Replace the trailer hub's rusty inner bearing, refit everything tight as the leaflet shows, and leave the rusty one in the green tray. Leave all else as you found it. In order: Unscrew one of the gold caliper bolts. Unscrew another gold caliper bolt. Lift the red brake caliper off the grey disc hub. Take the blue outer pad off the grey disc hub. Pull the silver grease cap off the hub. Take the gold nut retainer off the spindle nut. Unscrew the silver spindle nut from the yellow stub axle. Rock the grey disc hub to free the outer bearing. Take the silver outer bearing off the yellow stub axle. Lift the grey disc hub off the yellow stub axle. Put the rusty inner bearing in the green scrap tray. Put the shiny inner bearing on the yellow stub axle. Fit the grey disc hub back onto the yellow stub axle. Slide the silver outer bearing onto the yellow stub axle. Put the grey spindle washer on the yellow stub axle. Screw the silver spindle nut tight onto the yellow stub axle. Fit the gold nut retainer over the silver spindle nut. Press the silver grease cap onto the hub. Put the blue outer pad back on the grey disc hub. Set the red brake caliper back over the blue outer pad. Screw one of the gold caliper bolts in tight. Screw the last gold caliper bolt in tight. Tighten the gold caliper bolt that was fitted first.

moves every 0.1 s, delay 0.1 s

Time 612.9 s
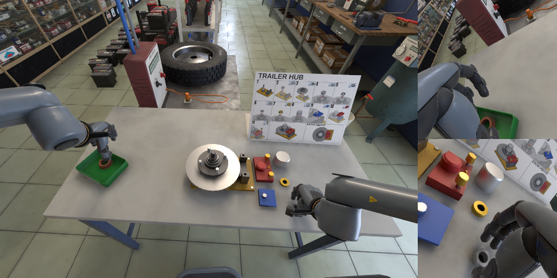C548 R578653308500600500534500594037t517519624i526574625m506573625r487540566e630552243 L423614338500600500529500404029t518484608i527422609m506456575r487460566e379527252 E498549

hold
hold
R500500499
hold
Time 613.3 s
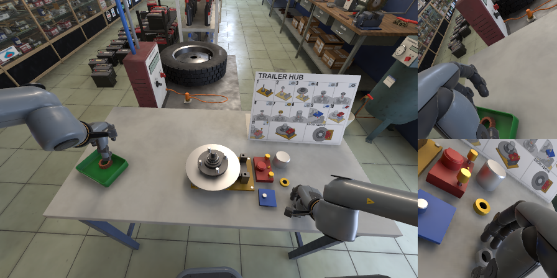C548 R578654308500600500534500594037t517519624i526574625m506573625r487540566e630553243 L423614338500600500529500404029t518484608i527422609m506456575r487460566e379527252 E498549

R500500498
Rt500504500i500497500m500497500
Rt500506500i500495500m500495500
Rt500506500i500495500m500495500
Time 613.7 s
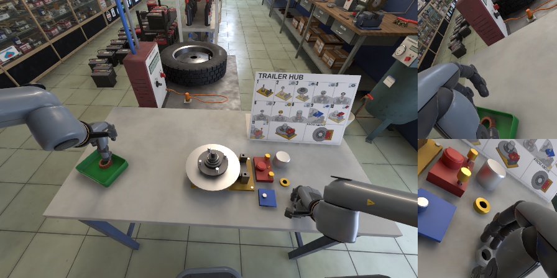C548 R578654308500600500534500594032t517523624i526571625m506571625r487540566e630552243 L423614338500600500529500404029t518484608i527422609m506456575r487460566e379527252 E498549

Rt500505500i500495500m500495500
Rt500504500i500495500m500495500
Rt500504500i500495500m500495500
Rt500504500i500495500m500495500
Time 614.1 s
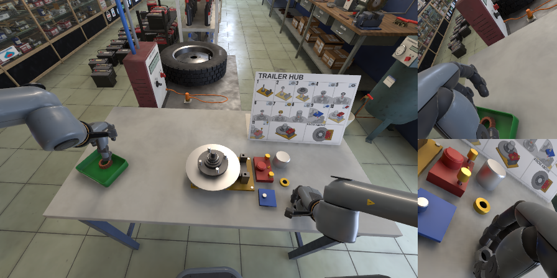C548 R578654308500600500534500594021t517527624i525565625m506565625r487540566e630552243 L423614338500600500529500404029t518484608i527422609m506456575r487460566e379527252 E498549

Rt500501500i500499500m500499500
Rt501511497i500496499m500495498r500500499
Rt502520494i499491497m500491496r500500497
Rt503526490i499487495m500488494
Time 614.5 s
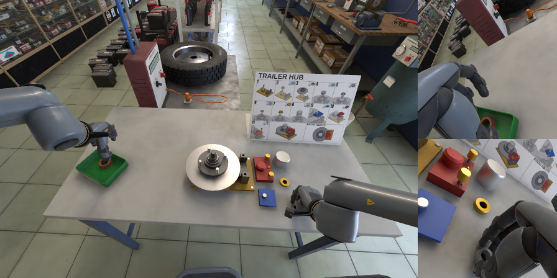C548 R578654308500600500534500594016t517530623i525562624m506564625r487540565e630552243 L423614338500600500529500404029t518484608i527422609m506456575r487460566e379527252 E498549

Rt502523491i499489496m500487494r500500497
Rt501517495i499492498m500489496r500500497
Rt500516495i499493498r500500497
Rr500500497
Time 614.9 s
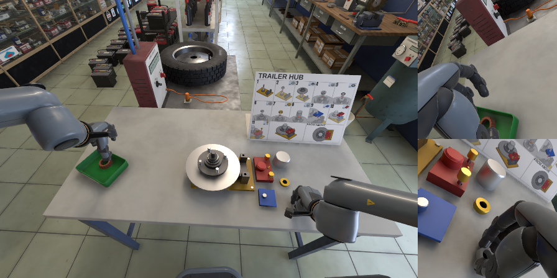C548 R578654308500600500534500594015t517531623i525561624m506564625r487540561e630552243 L423614338500600500529500404029t518484608i527422609m506456575r487460566e379527252 E498549

R500499500r500500497
R500495500
R500491500r500501498
R500489499
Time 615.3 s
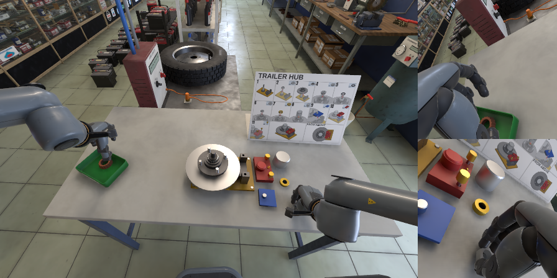C548 R578652308500600500534500594015t517531623i525561624m506564625r487541558e629550243 L423614338500600500529500404029t518484608i527422609m506456575r487460566e379527252 E498549

R500489500
R500489500m500488495r500501499
R500489500
R500493500
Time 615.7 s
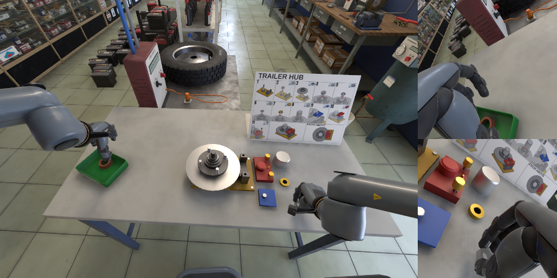C548 R578647308500600501535499594015t517531623i525561624m506564625r487542557e628543245 L423614338500600500529500404029t518484608i527422609m506456575r487460566e379527252 E498549

hold
hold
R498492501
R493484504
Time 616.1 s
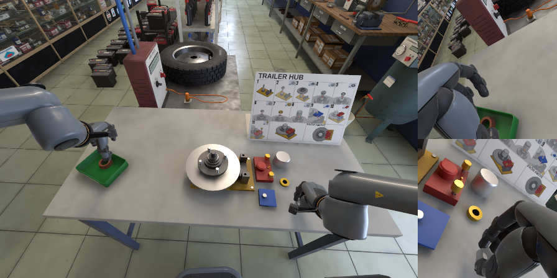C548 R578645308500600501535499594015t517531623i525561624m506564625r487542557e628540246 L423614338500600500529500404029t518484608i527422609m506456575r487460566e379527252 E498549

R483483512
R474485519
R470487521
R470487522t501519494i499492497m500487494r500501500
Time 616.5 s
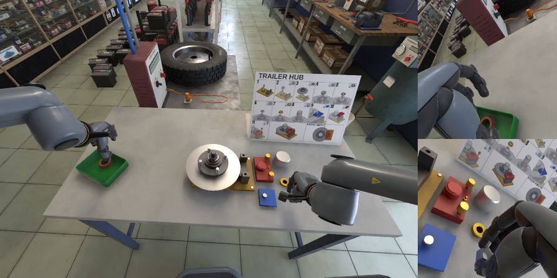C548 R568638315500600500535500594015t517531623i525561624m506564625r487542557e630554247 L423614338500600500529500404029t518484608i527422609m506456575r487460566e380527252 E498549

R468486521501497500500t502521493i499491497m500486494
R467484520501492500500t502524491i499490496m500485493
R466480519501481500500t501517494i500494498m500488495
R464477517500469500500t501516495
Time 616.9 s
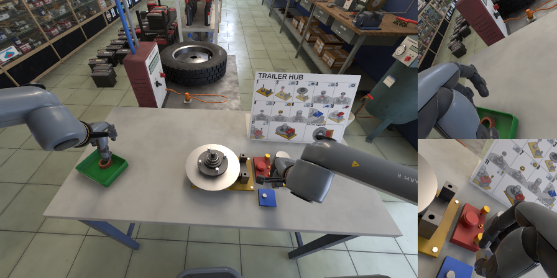C548 R553631323500600500520500598015t517531623i525561624m506564625r486543557e627570255 L423614338500600500529500404029t518484608i527422609m506456575r487460566e380527252 E498549

R465476514500460500500t501518494e497492514
R466475514500457501500t502520493i499492498m500487494e498492513
R464476515501460501500t502523492i499491497m500485494e494503519
R461479517501466501500t502524491m500485493e487513529
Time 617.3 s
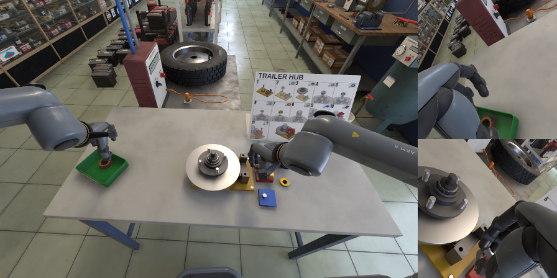C548 R537620330501600500460500592015t517531623i525561624m506564625r486543557e625569263 L423614338500600500529500404029t518484608i527422609m506456575r487460566e379527252 E498549

R458486518500478501500
R456492519500490502500i499490497
R455495519
R457497518
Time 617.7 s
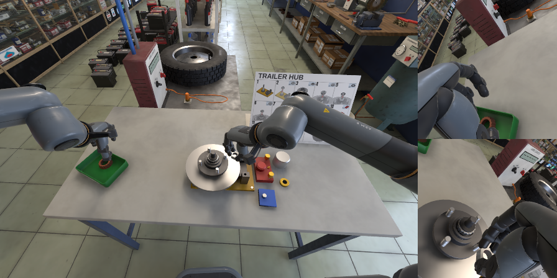C548 R517616337500600499441500581015t517531623i525561624m506564625r486543557e613579281 L423614338500600500529500404029t518484608i527422609m506456575r487460566e379527252 E498549

R463502515
R472506511
R485504506
R496501502
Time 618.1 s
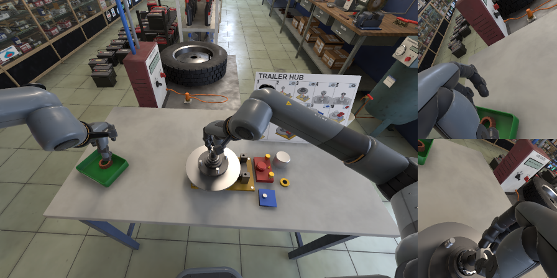C548 R505617342500600499442501581015t517531623i525561624m506564625r486543557e603583291 L423614338500600500529500404029t518484608i527422609m506456575r487460566e380527252 E498549

Rt501521493i499492497m500486494
Rt501516495i500494498m500488495
hold
hold
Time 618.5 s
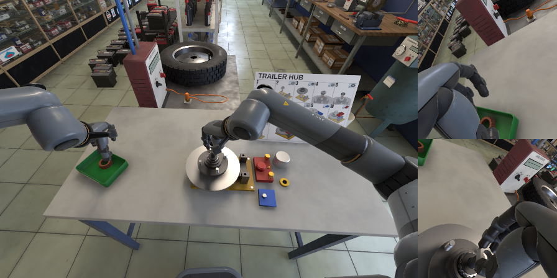C548 R505617343500600500442500581015t517531623i525561624m506564625r486543557e603583291 L423614338500600500529500404029t518484608i527422609m506456575r487460566e379527252 E498549

R500504499
R500509498
R500511499
R499510500
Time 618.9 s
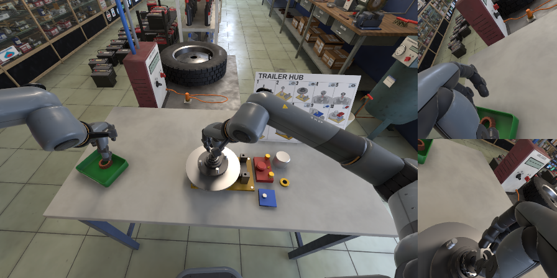C548 R505621342500600500442500581015t517531623i525561624m506564625r486543557e603584290 L423614338500600500529500404029t518484608i527422609m506456575r487460566e379527252 E498549

R500510500e499507497
R500509500
R500506500
hold
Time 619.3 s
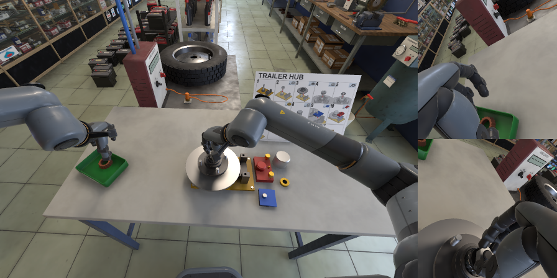C548 R504624342500600500442500581015t517530623i525561624m506564624r486543557e603586289 L423614338500600500529500404029t518484608i527422609m506456575r487460566e379527252 E498549

Rt501520494m500487495
Rt501522493i500492498m500486494
R500501500500503500500t502524491i499491497m500485493
R502501503500522500500
R503501506499542500500e479512510
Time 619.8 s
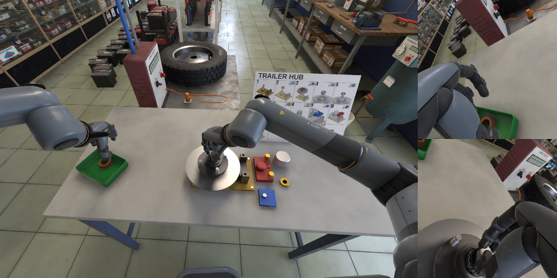C548 R504624342500600500447500585015t517531623i525560624m506564624r486543557e601586290 L423614338500600500529500404029t518484608i527422609m506456575r487460566e379527252 E498549

R503501507499551500500e469513516
R502501506500553500500e465496527
R503502506500554499500e464478536
R503502505499553499500e460470537
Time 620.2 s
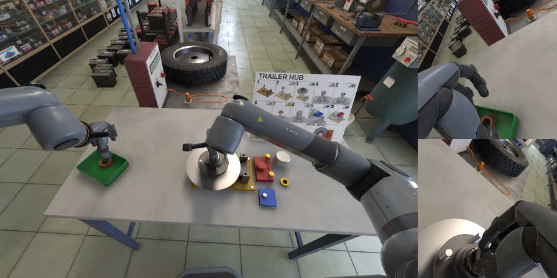C548 R505624344499600499519501598015t517530623i525560624m506562624r486543557e587586301 L423614339500600500529500404029t518484608i527422609m506456575r487460566e380527253 E498549

R502502504499553499500e459463534
R502503503499553499500t501526491i500494498m500488495e460450531
R503502503499554499500e460446525
R504502503499554499500e461455517
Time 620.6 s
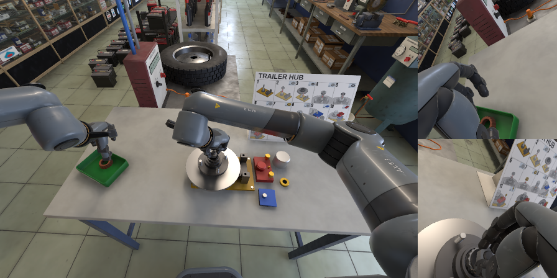C548 R505624344499600500583501555015t516530623i525559624m506563624r486543557e570566314 L423614339500600500529500404029t518484608i527422609m506456575r487460566e380527252 E498549

R504502502499554499500e468471509
R503502502499553500500e475483504
R503503501499553500500e481486502
R503503500499553500500e488488501
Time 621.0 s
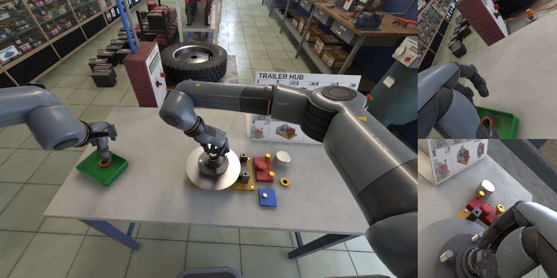C548 R506624344500600501598500478014t515530623i525559624m506564624r486543557e558556317 L423614338500600500529500404029t518484608i527422609m506456575r487460566e380527252 E498549

R503502500499553500500e494487501
R502502500499554500500e504496500
R502502499499554500500t504525491m500485494
R501502499500553501500
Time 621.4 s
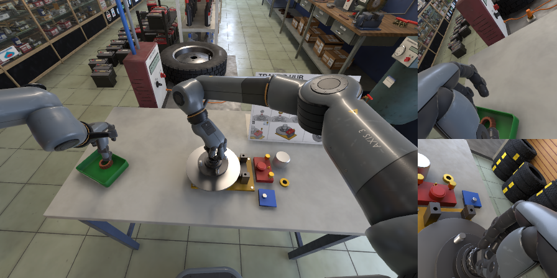C548 R506623344501600500552500415014t515531623i525560624m506564624r486543557e560555317 L423614338500600500529500404029t518484608i527422609m506456575r487460566e380527252 E498549

R501503499500553501500
R501502499499553501500
R500502499499553501500
R500502499500554500500
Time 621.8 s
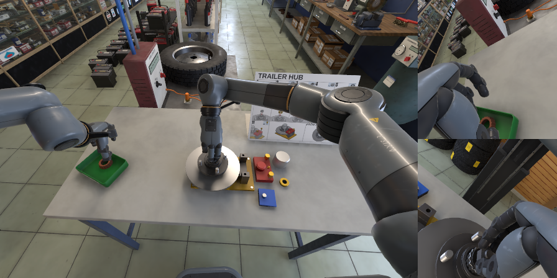C548 R506624343500600500476500403014t516531623i525560624m506564625r486543557e576560314 L423614338500600500529500404029t518484608i527422609m506456575r487460566e379527252 E498549

R500502499500554500500
R500502499500553501500
R500502500500553501500
R499502500500553501500
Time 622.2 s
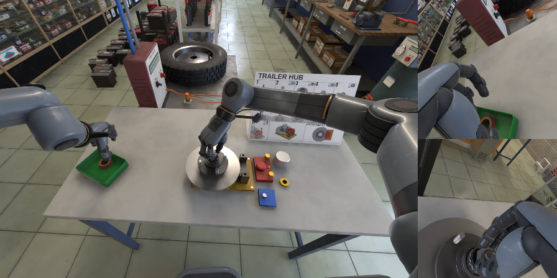C548 R506624342501600501414501449014t516531623i525560624m506564625r486543557e595559305 L423614338500600500529500404029t518484608i527422609m506456575r487460566e379527252 E498549

R499502500499552501500i500491497m500484493
R499501500499549502500t502519494i500493498m500487495e517468487 Le500500500
R500501500500533502500t501507498i500497499m500495498
R500501501500515501500t500499500i500501500m500501500
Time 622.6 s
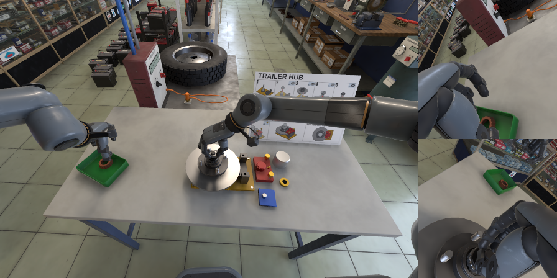C548 R505624342500600500402500520015t517531623i525561624m506564625r486543557e603548300 L423614338500600500529500404029t518484608i527422609m506456575r487460566e379527252 E498549

R501501501500505500500t500499500i500501500m500501500
Rt500499500i500502500m500502500
Rt500498500i500502500m500502500
Rt500495500i501506500m500504500r500500501
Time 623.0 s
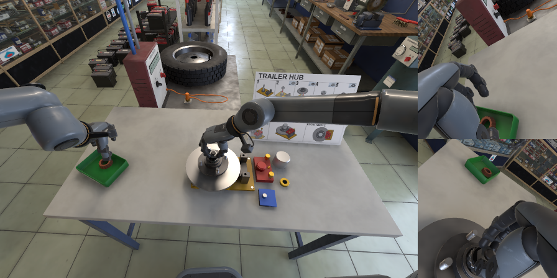C548 R506624342500600500404500528019t517529623i525563624m506567625r486543557e603547299 L423614338500600500529500404029t518484608i527422609m506456575r487460566e380527252 E498549

Rt500493500i501509500m500506500r500499505
Ri501509500m500504500r500499505
Ri500504500m500501499r500499505
R500500500500490500500r500499505
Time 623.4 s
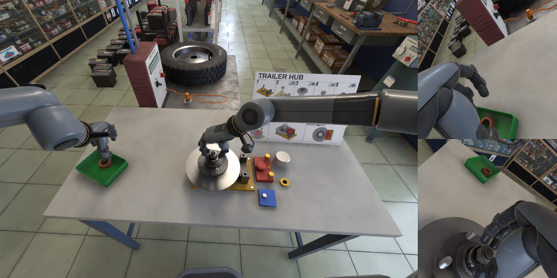C548 R506624342500600500404500528033t516523623i526573624m506572625r487542561e603547299 L423614338500600500529500404029t518484608i527422609m506456575r487460566e379527252 E498549

R501501501500471500500i500499500m500499500r500499504e496530504
R503502503500456499500r500499503
R502501503500450500500
R500500502500448500500
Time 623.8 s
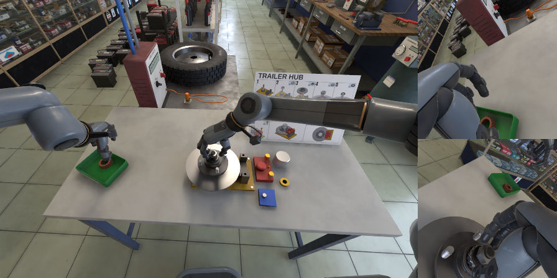C548 R506624343500600500402500480033t516522623i526572624m506571625r487541566e597558303 L423614338500600500529500404029t518484608i527422609m506456575r487460566e379527252 E498549

R499500502500447500500
R499500502501447500500
R499500501501447499500
R499500501501447499500e449490518
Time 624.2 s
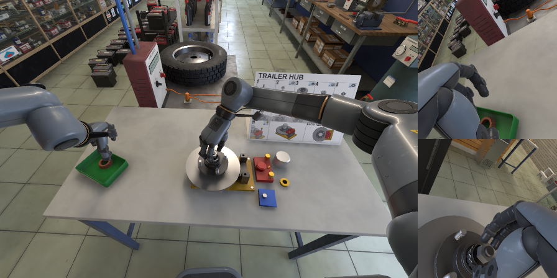C548 R506624343499600500446499416033t516522623i526572624m506571625r487540566e579561312 L423614338500600500529500404029t518484608i527422609m506456575r487460566e380526252 E498549

R499500501501447499500
R499500501501447499500
R499500501501447498500
R500499501502447499500
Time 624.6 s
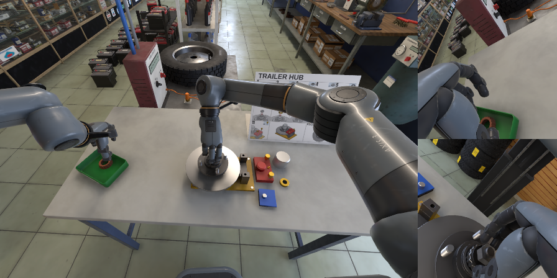C548 R506625344498600499523499403033t516522623i526572624m506571625r487540567e561557316 L423614338500600500529500404029t518484608i527422609m506456575r487460566e380526252 E498549

R500499501502447499500e476478503
R500500501502447499500
R500500500502447500500
R501500500501447500500
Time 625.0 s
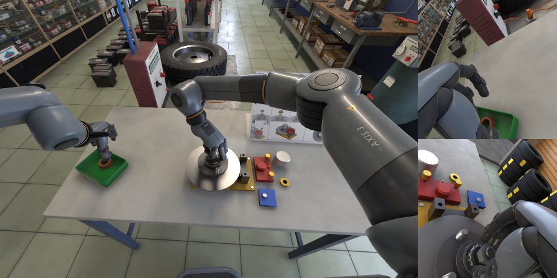C548 R505624344499600499586500449033t516522623i526572624m506571625r487540567e554547317 L423614338500600500529500404029t518484608i527422609m506456575r487460566e380526252 E498549

R501500500501447500500
R500500499501447500500
R500499499501448500500
R500499499501448500500e517472494
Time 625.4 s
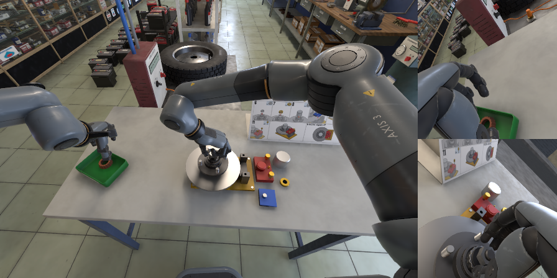C548 R505624344500600500596500527033t516522623i526572624m506571625r487540567e558537316 L423614338500600500529500404029t518484608i527422609m506456575r487460566e379527252 E498549

R500500498500448501500
R500500498500448501500
R501499498501448501500
R501499499501448501500
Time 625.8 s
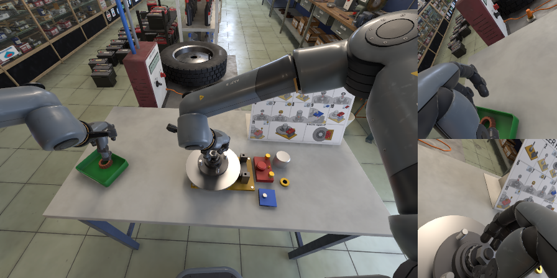C548 R506625344500600500548500588033t516522623i526572624m506571625r487540567e570527312 L423614338500600500529500404029t518484608i527422609m506456575r487460566e380527252 E498549

R501500499500448501500
R501500499500455501500t500504500i500497500m500495500
R501499500501474501500i500496500
R500499501500491501500t500504500i500496500m500495500
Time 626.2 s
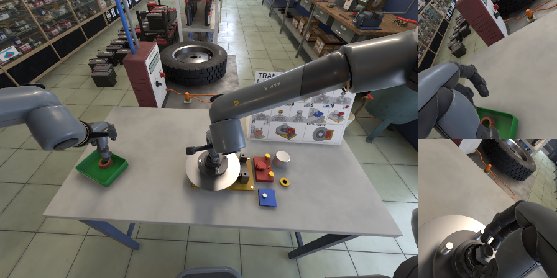C548 R506625344501600500480500598029t516524623i526570624m506569625r487540567e583524306 L423614338500600500529500404029t518484608i527422609m506456575r487460566e379527252 E498549

Rt500503500i500496500m500495500
Rt500503500i500496500m500495500
Rt500503500i500496500m500500499
Rt500503500i500501500m500501499
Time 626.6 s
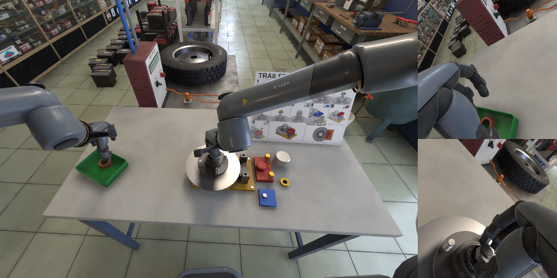C548 R506624344500600500476500597021t517527623i525566625m506564625r487540567e584524306 L423614338500600500529500404029t518484608i527422609m506456575r487460566e380527252 E498549

R501500499500508500500t501505499i500497499m500495498e493499503
R500501500500529499500t501513496i499492498m500490497r500500497
R499501501500546499500t502517495i499489497m500488496
R498500501500552499500t502519494i499488497r500500497e462511515
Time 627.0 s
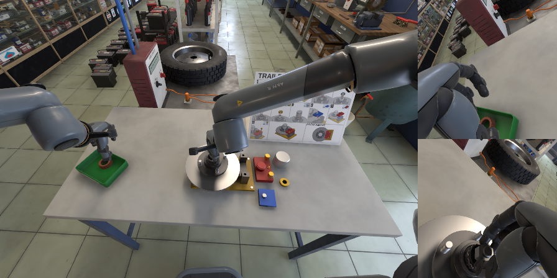C548 R506625344500600500505500600016t516530623i525566624m506561623r487540565e576526310 L423614338500600500529500404029t518484608i527422609m506456575r487460566e379527252 E498549

R498500502500553499500t504521493i499488497r500500497
R498500503500553499500t505522492i499488496m500493497r500500497
R499500503500553499500i499489496r500500497
R499500504500553499500r500500497
